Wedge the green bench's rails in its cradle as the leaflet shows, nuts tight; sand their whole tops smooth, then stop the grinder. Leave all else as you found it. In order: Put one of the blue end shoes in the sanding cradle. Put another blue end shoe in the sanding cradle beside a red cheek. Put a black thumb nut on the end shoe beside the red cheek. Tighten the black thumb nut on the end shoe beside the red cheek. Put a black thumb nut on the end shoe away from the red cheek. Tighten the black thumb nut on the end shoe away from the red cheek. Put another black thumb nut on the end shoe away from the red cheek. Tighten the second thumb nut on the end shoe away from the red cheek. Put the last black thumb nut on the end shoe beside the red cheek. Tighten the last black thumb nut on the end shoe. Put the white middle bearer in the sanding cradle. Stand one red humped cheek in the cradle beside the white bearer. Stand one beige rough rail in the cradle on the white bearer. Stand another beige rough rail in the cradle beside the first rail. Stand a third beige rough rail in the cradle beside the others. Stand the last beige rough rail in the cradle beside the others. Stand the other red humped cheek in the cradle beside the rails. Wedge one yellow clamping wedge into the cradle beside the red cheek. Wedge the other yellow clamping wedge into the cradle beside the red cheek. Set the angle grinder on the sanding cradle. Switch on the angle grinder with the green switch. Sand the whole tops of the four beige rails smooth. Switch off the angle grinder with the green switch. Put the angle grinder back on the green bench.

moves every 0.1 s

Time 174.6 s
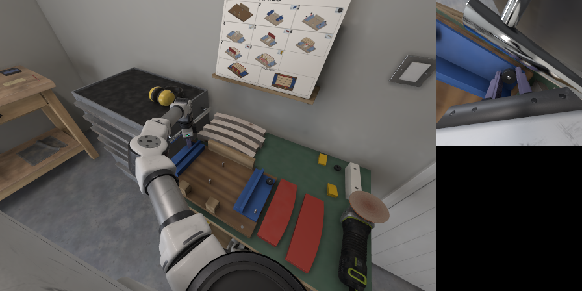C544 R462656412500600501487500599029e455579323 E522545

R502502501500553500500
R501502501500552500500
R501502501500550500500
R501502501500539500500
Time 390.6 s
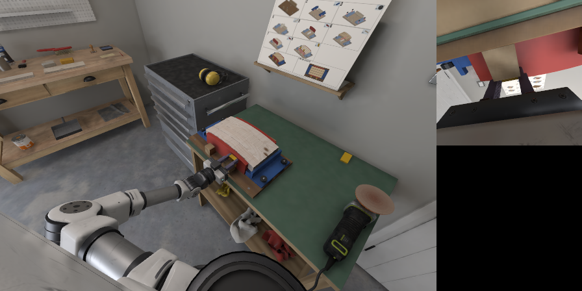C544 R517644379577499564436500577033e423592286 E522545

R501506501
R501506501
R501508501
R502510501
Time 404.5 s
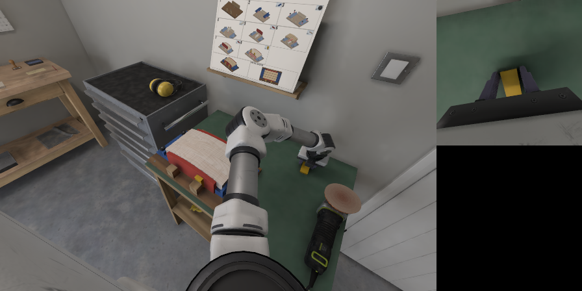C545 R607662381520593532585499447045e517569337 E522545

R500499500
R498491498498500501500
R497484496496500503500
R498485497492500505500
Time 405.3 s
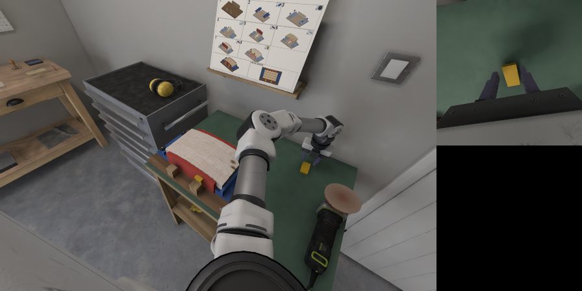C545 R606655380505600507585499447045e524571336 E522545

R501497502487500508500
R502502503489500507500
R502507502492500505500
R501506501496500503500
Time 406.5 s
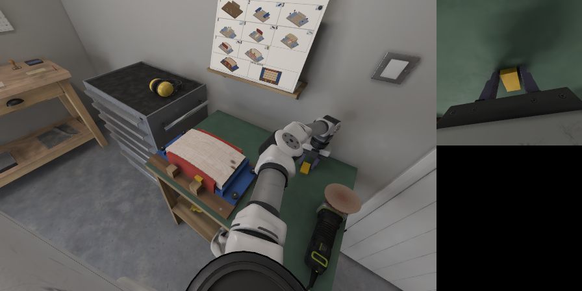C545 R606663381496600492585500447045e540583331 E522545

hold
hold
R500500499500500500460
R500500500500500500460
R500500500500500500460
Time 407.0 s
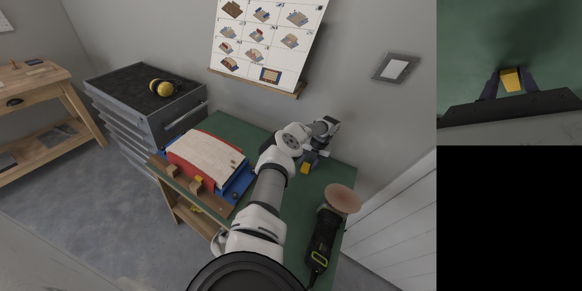C545 R606663381496600493585500447045e540583331 E522545

hold
R500500500500500500466
hold
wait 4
R497484500501500498500
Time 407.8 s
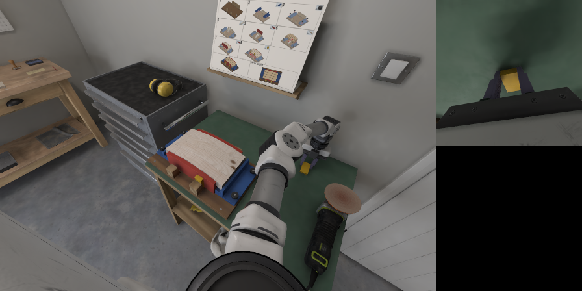C545 R606663381496600492585500447033e540583331 E522545

R492469500502500497500
R479468500504501494500
R468476498506502491500
R460479498507503490500
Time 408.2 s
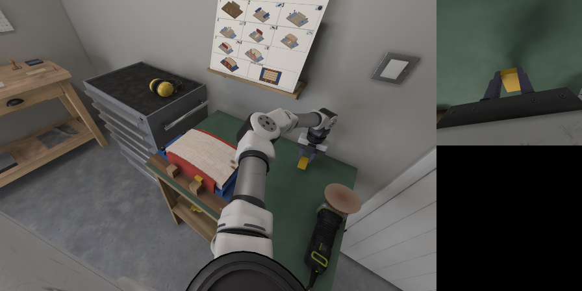C544 R598651380504600499584496446033e520571336 E522545

R457478496508503489500e427468501
R455478496509503489500
R455478496509503489500
R456478496509504489500
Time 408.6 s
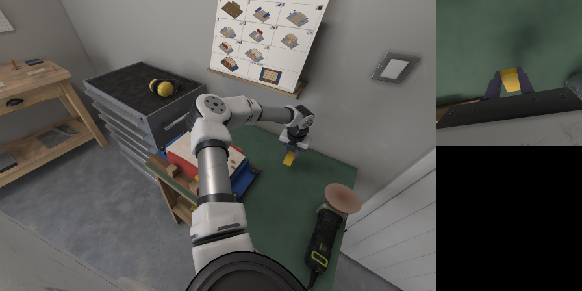C544 R579642379521597512580490441033e489558335 E522545

R456477496509503490500
R455477497509503490500
R456477497510503490500
R456477497510503489500
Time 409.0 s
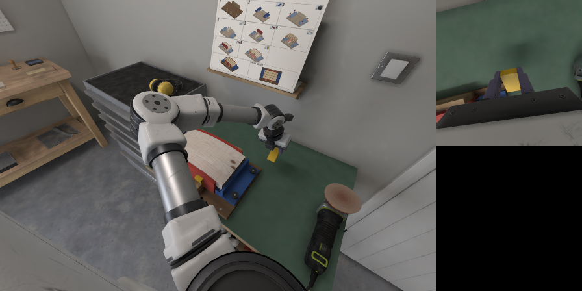C545 R560631378536590525575487436033e462552323 E522545

R456477496510503490500
R455476497510503490500
R456476497510502490500
R469484498507501493500
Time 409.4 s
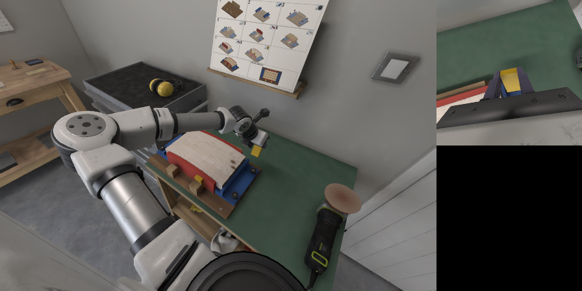C545 R540621377551578536571486431033e439553305 E522545

R487494499503501497500
hold
hold
R500500500
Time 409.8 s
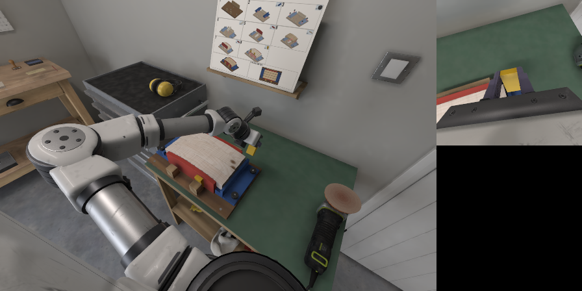C545 R537619376553576538570486430033e435554301 E522545

hold
B498500502
B489503512
B474506528
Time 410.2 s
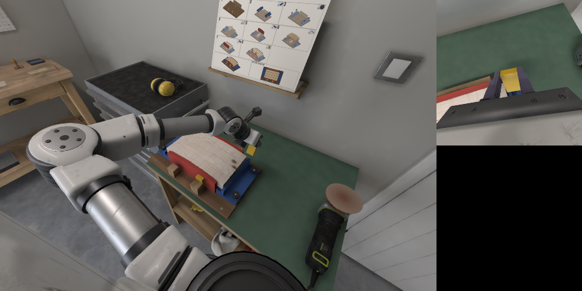C545 R537619376553576538570486430033e433554300 E522545

B460509544
B450511555
B447512558
B450511555
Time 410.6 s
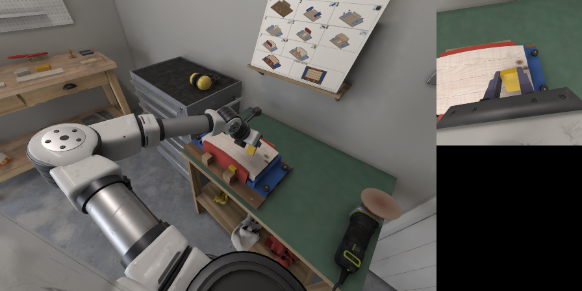C545 R537619376553576538570486430033e435554301 E522545

B459509545
B472507531
B487503514
hold
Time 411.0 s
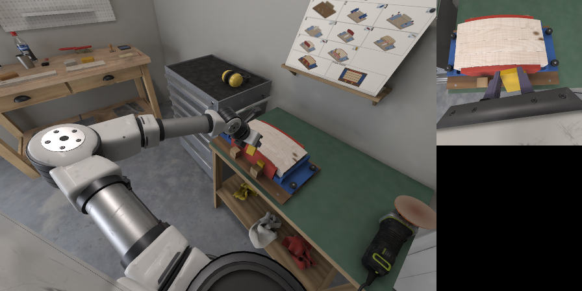C544 R537619377553576538570486430033e436555302 E522545

hold
hold
hold
hold
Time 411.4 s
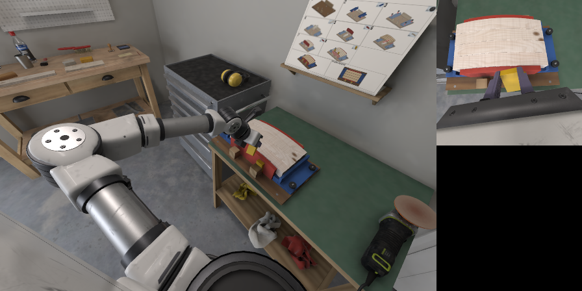C544 R537619376553576538570486430033e435554301 E522545

hold
R499488502502499500500
R496478505505498499500
R492487510510496499500
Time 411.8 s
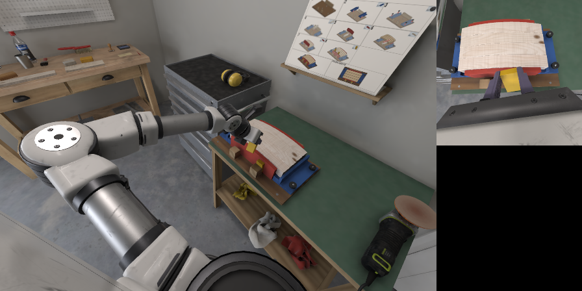C545 R536615377553575541571488430033e435552300 E522545

R490503514514494498500
R490511515516493496500
R490512515517493495500
R488512516517494493500
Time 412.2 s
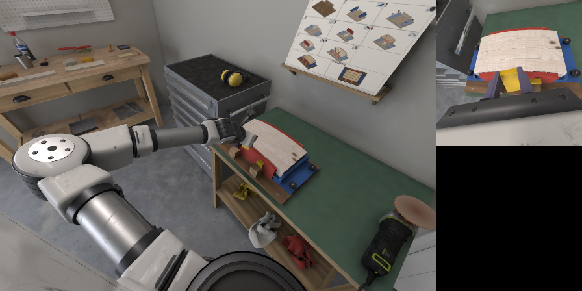C545 R532618384551560561577500436033e430560297 E522545

R487513518516496491500
R488514517515500490500
R489514516514503489500
R489514514512506488500
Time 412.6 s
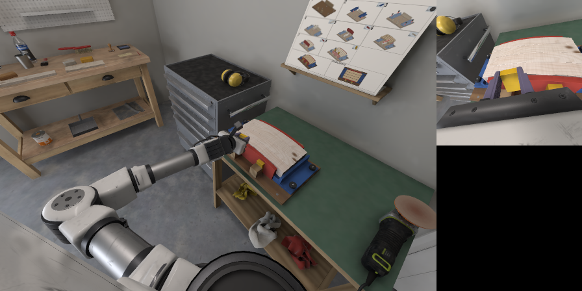C545 R527623390556540572578502438033e425590289 E522545

R490514512510509488500
R492512510510512489500
R493511510509512490500e504498509
R498511511508510492500e507499514
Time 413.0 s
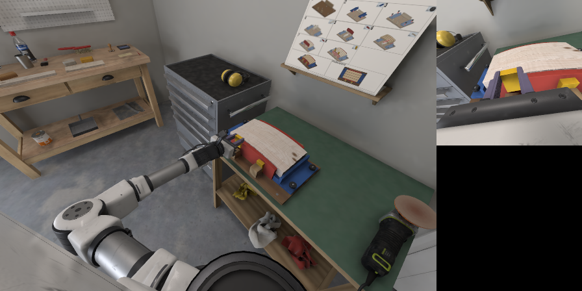C545 R523629395572518567568499427033e426596289 E522545

R503511511506508494500e511504518
R504508507503505497500
R502503502
hold
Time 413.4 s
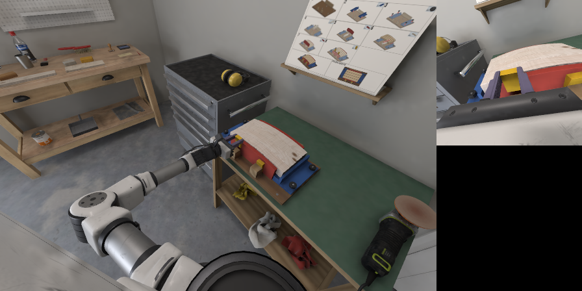C545 R524633399579508561561500421033e429597293 E522545

hold
hold
R500502500
R501504500
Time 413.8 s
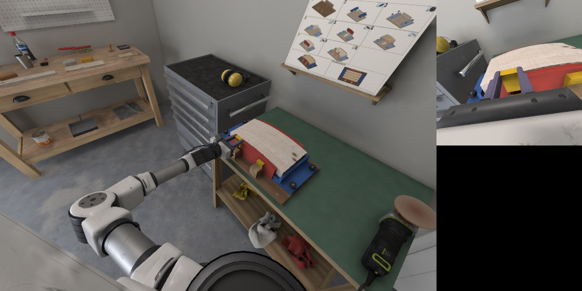C545 R524633399579508561561500421033e429597293 E522545

R501506500
R501506501
R500506501
R500505500
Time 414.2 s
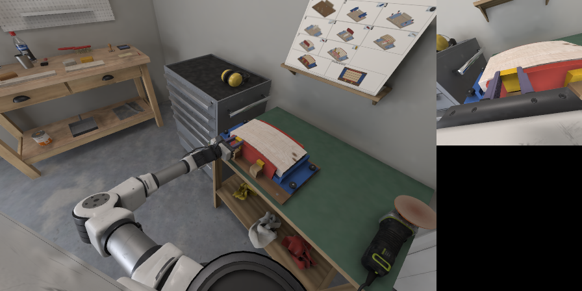C545 R524635399579508561561500421033e429599294 E522545

R500505500
R501506500
R501506500
R500505500
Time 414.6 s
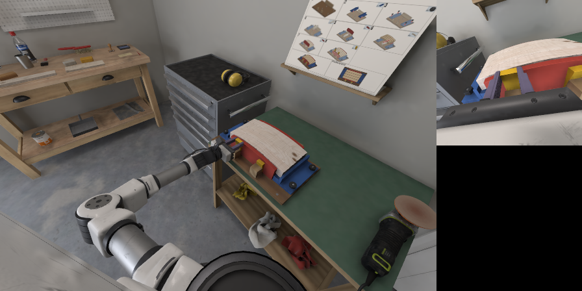C545 R524638399579508561561500421033e430600294 E522545

R500505500
R500506500
R500506500
R500505500
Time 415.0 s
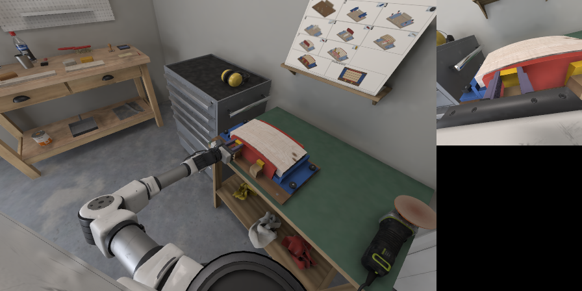C545 R524640399579508561561500421033e430602294 E522545

R501505500
R501505500
R500505501
R500506501
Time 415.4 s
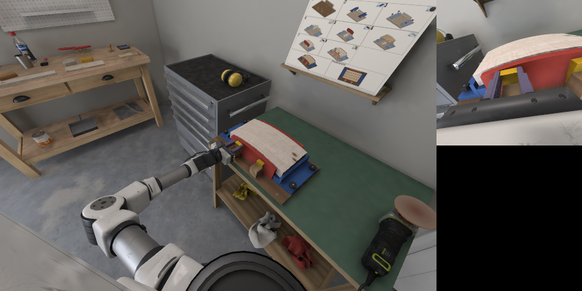C545 R525642399579508561561500421033e431603294 E522545

R501506500
R501506500
R500506500
R500506500
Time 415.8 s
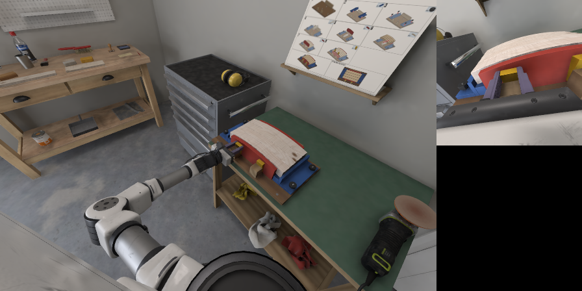C544 R525644400579508561561500421033e432605295 E522545

R500508500500500500500
R500510500500500500500
R500512501
R501514501
